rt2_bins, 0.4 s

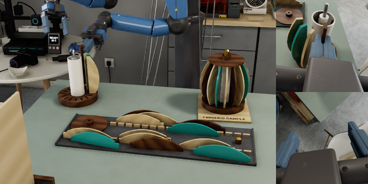R 549 24 1072, 3 53 -85, 85 43 31, 94. L 474 247 1043, 62 71 -33, 75 -66 0, 5. Base. Camera 755 1780 1593, -28 -85 -43, -94 33 -2

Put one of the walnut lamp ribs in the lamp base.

0 128 128 128 128 128 128 0 130 131 125 128 128 128 255 128 128 128
